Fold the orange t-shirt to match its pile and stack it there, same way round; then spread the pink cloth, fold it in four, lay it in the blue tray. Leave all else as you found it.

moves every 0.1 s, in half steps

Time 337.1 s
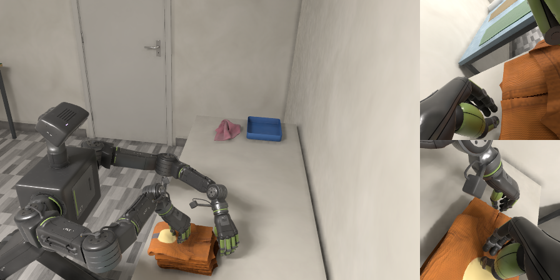C528 R481736504484597516598517489008t515536624i521558626m504559625r487559621l472561609e437680426 L524752500506598480472521594005t514463624i521443626m504443625r487443621l472441610e463710584

R498508502 L490498503t501500500
R498504500 L492498501
L494498501
hold
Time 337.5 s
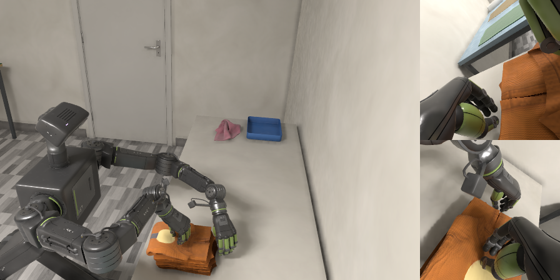C528 R481738504484597516598518489008t515536624i521558626m504559625r487559621l472561609e437681426 L523753500506598480472521594005t514463624i521443626m504443625r487443621l472441610e463711586

Lt502501500
hold
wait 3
R498500500500500498500 Lt502501500
R494502501499500494500
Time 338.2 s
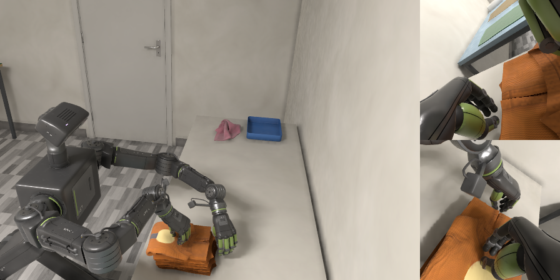C528 R481738504486598516598516489008t515536624i521558626m504559625r487559621l472561609e437681426 L523753500506598480472521594005t515463624i521443626m504443625r487443621l472441610e463711586

R490504501499500490500
R490504501499500490500
R492504501499500490500
R492504501499500490500
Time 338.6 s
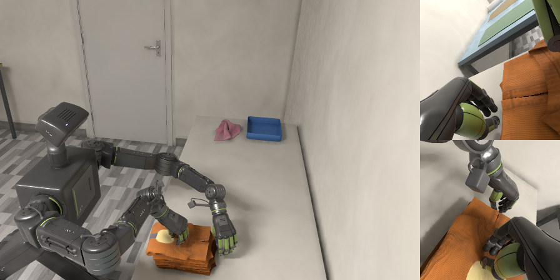C528 R480739504492599515599510489008t515536624i521558626m504559625r487559621l472561609e437682426 L523753500506598480472521594005t516464624i521443626m504443625r487443621l472441610e463711586

R492504501499500494500m500499500
Lt500500501
hold
Rt499499500
Lt499499500
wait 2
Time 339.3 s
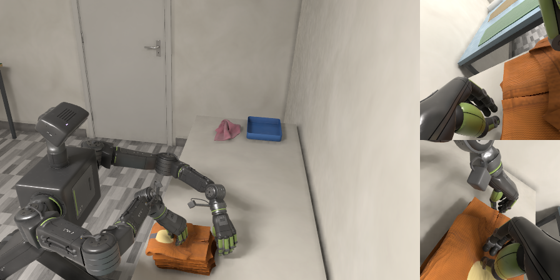C528 R480739504495599515599507489008t515535624i521558626m504559625r487559621l472561609e437682425 L523753500506598480472521594005t515463625i521443626m504443625r487443621l472441610e463711586

hold
R496500500
hold
R498502500
hold
Rm500499499
Rt500500501
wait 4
Rm500500501r501500501
Rt499499500
hold
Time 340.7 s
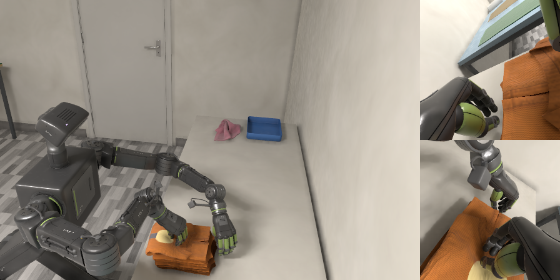C528 R479740504495599515599507489007t515536625i521558626m504558625r488559622l472561609e437682425 L523753500506598480472521594005t515463625i521443626m504443625r487443621l472441610e463711586

Rt499499499i500501499r500499500
Rm500501500
Rt500499499i500501500
Ri500500501
R502502500t500501499i500501500r500496500l500495500
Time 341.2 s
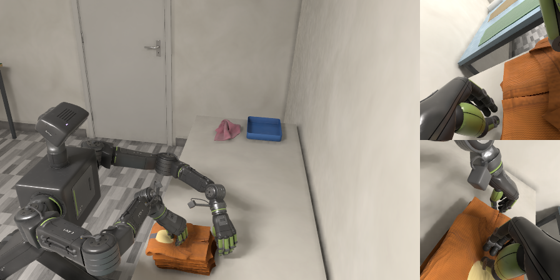C528 R479740504495599515599507489008t515535624i521559625m504558625r488558622l472561609e437682425 L523753500506598480472521594005t515463625i521443626m504443625r487443621l472441610e463711586

R506502499t501507499i500498499m500498500
R508500499t501512497i500496498m500497499
R508500501t502515495i499494498m500497499
R508500501t501510497r500499500
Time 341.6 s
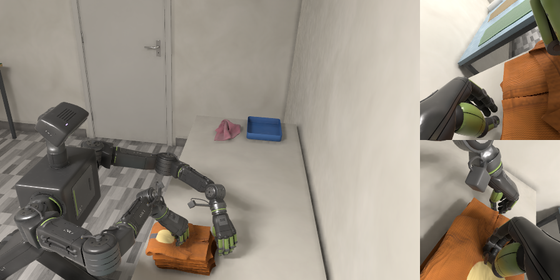C528 R481740504494599515599507489000t516545621i521555624m504554623r488554622l472556609e437683426 L523753500506598480472521594005t515463625i521443626m504443625r487443621l472441610e463711586

R508500499t500503499i500498500m500500501
R508500499t500500501i500499500m500501501l500499500
R508500499t500498501r499500500
R508500499t500497501i500500501m500502501l500498500
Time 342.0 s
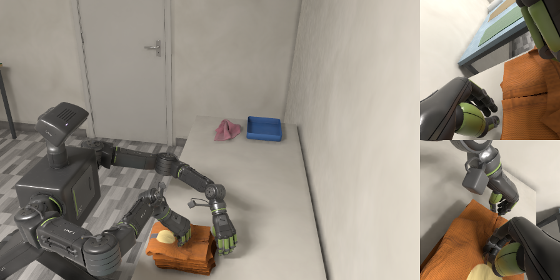C528 R483740503495599515599507489000t515544622i521555624m504553623r488552621l472555609e437683426 L523753500506598480472521594005t515463625i521443626m504443625r487443621l472441610e463711586

R508500499t500497501i500501501
R508500501t500497501r500500501
R508500501m500502502
R508502499t500498501
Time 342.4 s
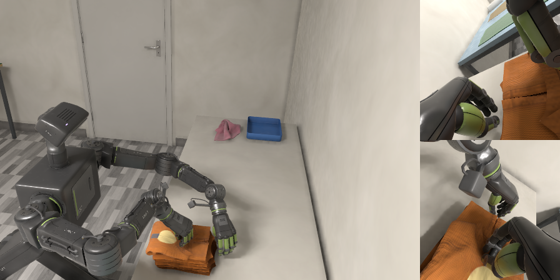C528 R485740503495599515599507488000t515540624i521556625m504554624r488551621l472554609e438683426 L523753500506598480472521594005t515463625i521443626m504443625r487443621l472441610e463711586

R506502499
R506500499l501499500
R508500501m500501501r500500501
R508502501
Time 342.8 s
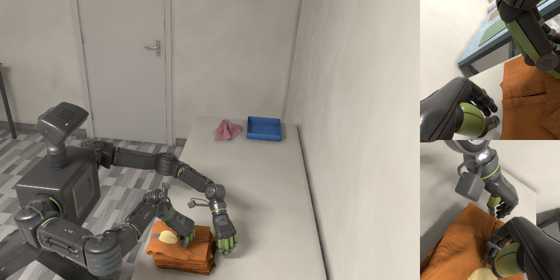C528 R487741503494599515599507489002t515538624i521556625m504553625r488550622l473553609e438684427 L523753500506598480472521594005t515463625i521443626m504443625r487443621l472441610e463711586

R506502499
R504500500r500501500
hold
hold
hold
hold
R498500500
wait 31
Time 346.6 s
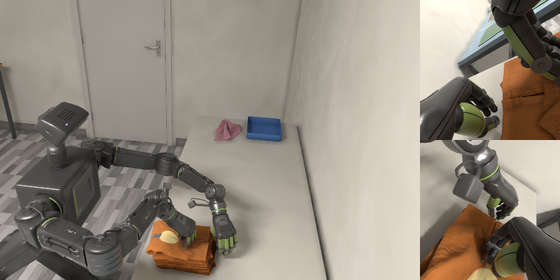C528 R488741503495599515599507489001t515538624i521556625m504553625r488550621l473553609e438684427 L523753500506598480472521594005t515463625i521443626m504443625r487443621l472441610e463711586

R496490500 L510492501
R496478500 L523484503
R496472500 L525480505
R496470500 L521478505t500501500i500499500m500499500r500499500l501499500
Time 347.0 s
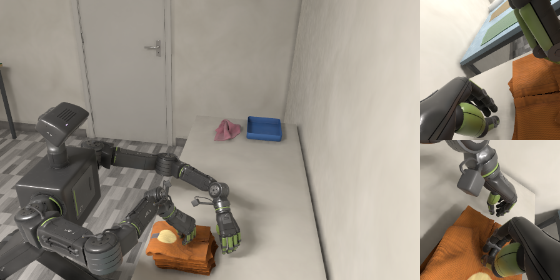C528 R488738503495599515599507488001t515539624i521556625m504554625r488550621l473553609e438682427 L526751500506598480472521594005t515463625i521443626m504443625r487443621l472441610e463709582

R496474499500500498500t500499500m500501500r500502500l499502500 L513472506500496500500
R496478497t500497500i500502500m500504500r500506500l499506500 L505468507500490502500t500502500i500498500m500498500r500498500l500498500e503472508
R498480496502500500500t500496500i500503500m500505500r500508500l500506500 L499462510502488504500e503470512
R497482494502500498500t500495500i500503500m500505500r500508500l500507500 L499454512503486506500t500502500i500498500m500498500r500498500l500498500e501470512
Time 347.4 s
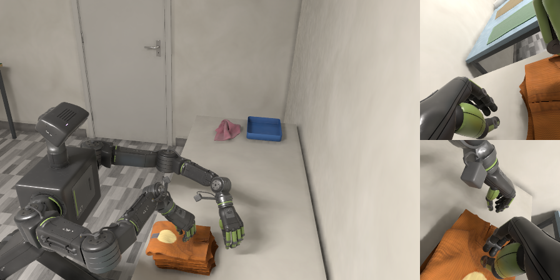C528 R487733502495599515599507489006t515536624i521558625m504558625r488556621l472558609e437680426 L529744502505598481466520592008t515465625i521442626m504442625r487441621l472439610e464704583

R499484490502500498500t500497500l500505500 L498450512501484506500
R498484486t500497500i500502500m500502500r500504500l500504500 L498448514501482506500t500502500i500498500m500498500r500498500l500498500
R498484484502500498500r500502500 L498448514501482506500
R498488484504500498500t500498500i500502500m500502500r500502500l500502500 L498454514501482508500t500503500i500497500m500498500r500497500l500497500
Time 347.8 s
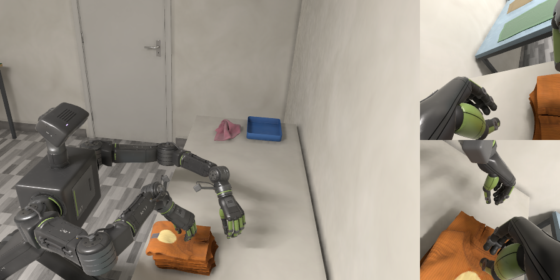C528 R487730500496599516599506489012t515533624i521560625m504561625r488561621l472563609e434680423 L529734505503598482455517588012t515466625i521440626m504440625r487439621l472437610e464697587

R498490484 L498464516501482508500i500498500m500498500r500498500
R498492484502500500500t500498500i500503500m500503500r500502500l500503500 L496474517501480508500t500503500i500497500m500497500r500497500l500497500
R500494484502500498500t500498500 L488480520501476508500
R502494484502500498500t500497500i500503500m500503500r500503500l500503500e488498485 L481486525499474508500t500503500i500497500m500497500r500497500l500498500
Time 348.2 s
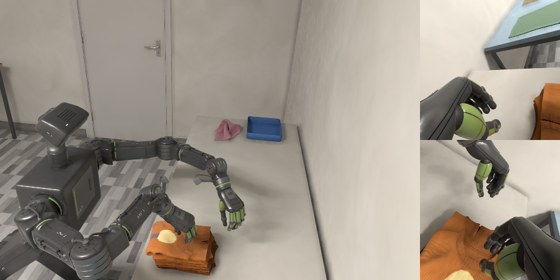C528 R488728496497598518599505489017t515531624i521563625m504563625r488563621l472566609e432680419 L528728508500599483442514580018t515469625i521437626m504437625r487436621l472434610e463692591

R504494481502500500500e488498485 L471486526499474508500
R506494481504500500500t500497500i500503500m500503500r500503500l500503500e488502485 L461490527499472508500t500503500i500497500m500497500r500497500l500497500
R506496481 L455490524499472508500
R506496481502502498500t500497500i500503500m500503500r500503500l500503500 L452492522497474510500t501503500i500497500m500497500r500497500l500497500
